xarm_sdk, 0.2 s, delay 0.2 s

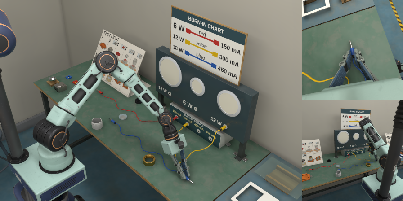R 470 -325 26, 0 -47 -88, -100 1 -1, 13. Base. Camera -380 -1050 1229, 54 61 -58, 74 -67 -1
arm.set_servo_cartesian([470.1, -325.3, 25.9, -179.4, -28.1, -91.0])
arm.set_gripper_position(79)
base.move(0.0, 0.0, 0.0)

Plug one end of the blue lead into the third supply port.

arm.set_servo_cartesian([471.4, -329.8, 31.4, -179.4, -28.1, -89.7])
arm.set_gripper_position(0)
